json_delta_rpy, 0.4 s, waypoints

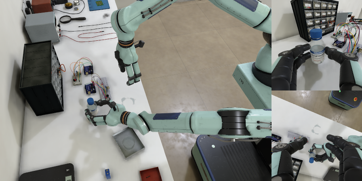R 720 -284 210, 0 0 -100, -30 95 0, 60, tips 0 -42 176, 15 41 178, -15 41 178. L 900 -244 53, 74 -62 -27, -64 -77 1, 39, tips 0 34 176, 15 -28 178, -15 -28 178. Camera 840 404 962, -14 -61 -78, -97 23 0

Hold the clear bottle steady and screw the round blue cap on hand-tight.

{"right": {"position": {"x": -0.2, "y": -0.2, "z": -0.1}, "thumb": {"thumb_x": 0.0, "thumb_y": 0.0, "thumb_z": -0.3}, "index": {"index_x": 0.0, "index_y": 0.6, "index_z": -0.1}, "middle": {"middle_x": 0.0, "middle_y": 0.4, "middle_z": 0.1}}, "left": {"position": {"x": 6.2, "y": 1.9, "z": -12.2}, "rotation": {"roll": 0.0, "pitch": -0.2, "yaw": 0.2}, "grip": 0.17, "thumb": {"thumb_x": 0.0, "thumb_y": -20.3, "thumb_z": -6.6}, "index": {"index_x": 0.0, "index_y": 16.6, "index_z": -5.2}, "middle": {"middle_x": 0.0, "middle_y": 16.6, "middle_z": -5.2}}}
